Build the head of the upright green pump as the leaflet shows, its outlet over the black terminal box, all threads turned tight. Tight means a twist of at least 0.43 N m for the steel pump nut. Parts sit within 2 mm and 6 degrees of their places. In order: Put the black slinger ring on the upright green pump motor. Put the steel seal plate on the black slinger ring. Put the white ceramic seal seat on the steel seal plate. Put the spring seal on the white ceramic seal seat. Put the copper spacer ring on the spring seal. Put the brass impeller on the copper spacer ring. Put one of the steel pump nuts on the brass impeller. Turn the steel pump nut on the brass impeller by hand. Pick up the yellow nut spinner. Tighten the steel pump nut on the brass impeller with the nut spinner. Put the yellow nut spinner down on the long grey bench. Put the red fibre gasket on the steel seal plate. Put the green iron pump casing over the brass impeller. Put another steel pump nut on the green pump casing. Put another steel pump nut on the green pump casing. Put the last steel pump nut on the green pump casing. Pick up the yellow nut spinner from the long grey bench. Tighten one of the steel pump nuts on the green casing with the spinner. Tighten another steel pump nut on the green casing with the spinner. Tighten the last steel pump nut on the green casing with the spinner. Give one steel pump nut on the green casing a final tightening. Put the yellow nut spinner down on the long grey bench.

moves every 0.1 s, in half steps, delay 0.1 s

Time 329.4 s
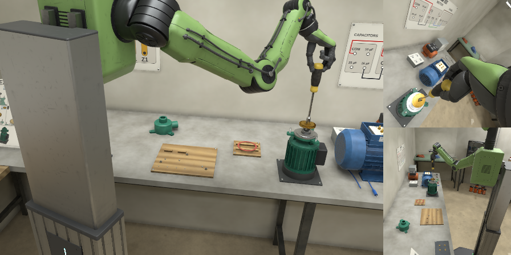C527 R607587528504599491598498517022t516527624i524566625m506563625r490542561e545579477

hold
hold
hold
R499508502497496501500t500504499i499498500m500498500
R499512504493492502500t500501500i500499500m500499500
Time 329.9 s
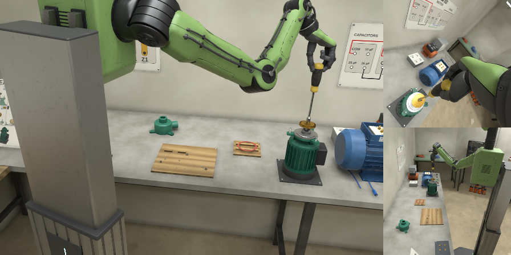C527 R607587528504599490598498517022t516527624i524566625m506563625r490542561e545579477

R499512504487482501500t500499500i500501500m500501500
R498512506480470501500t500498500i500502500m500503500
R499512508469452497500t500497500i500504500m500505500
R498510510460436491500t500496500i500504500m500505501
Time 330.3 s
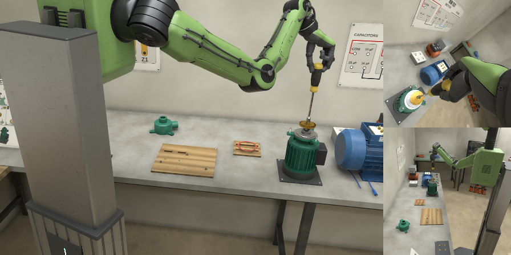C527 R607588528505598482596500529026t516525625i524568625m506564625r490542561e544579478

R493506508454428485500m500503500
R488502504457428479500t500499500i500501500m500504500r500499502
R489502502462438475500r500499503
R492502503473450477500t499501500r500499504
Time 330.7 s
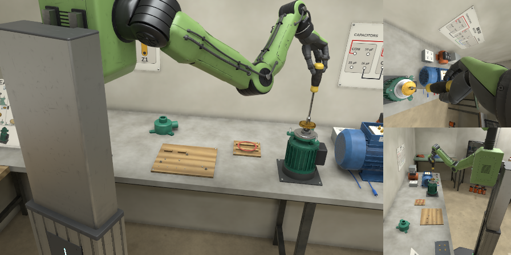C527 R607589528529588462571507570034t516521625i524571625m506569625r490541561e542583478

R497502503484472485500
hold
R500500500r500500501
R498500499500500500500
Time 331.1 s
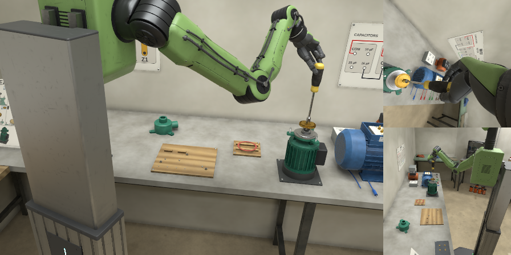C527 R606589528548578460554510583034t515522625i524571625m506571625r490540565e541586475

R498500499
Rt500505500i500496500m500497500
R500500500501502503500t500506500i500495500m500496500
R502500501501504503500t500506500i500495500m500496500
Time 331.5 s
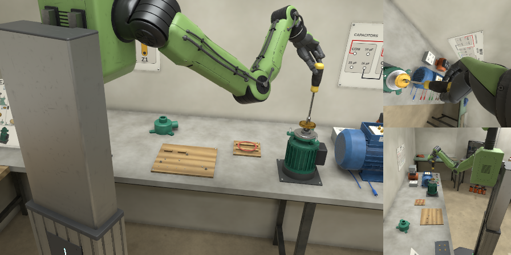C527 R606589528548578460554510583032t515523625i524570625m506571625r490540566e541586475

R502500501504508506500t500503499i500499500m501500500
R502500501507514509500t501511497i499496499m500497499r500500499
R504498500513526518500t502519495i499492498m500494498r500500497
R509498499519542524500t502522494i498489497m499491497
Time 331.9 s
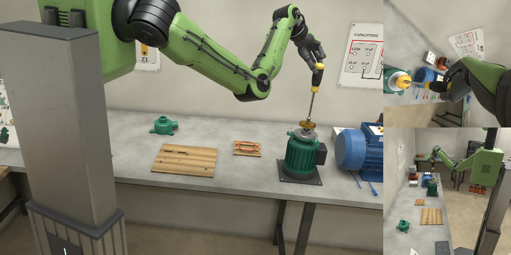C527 R606589528542581459559510580029t515525625i524569626m507569625r490540566e541585476

R511498498529562530500r500500497
R510498495538578530500i498488497m500490497r500500497
R509498493540586524500t503520494m500491497
R508498490540590518500t504521494i499489497r500500497
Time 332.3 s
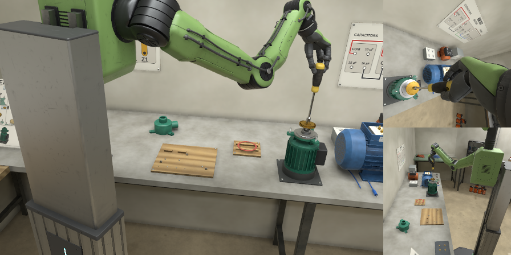C527 R607589528508594466585511552027t513527624i523568625m506568624r490540562e544577482

R504500489543592510500
R502500490544592502500t504519495i499492498m500493499r500501497
R499502491545590494500t503515496i499494498m500495499
R495502492548588486500t503517495m500494499r500501498
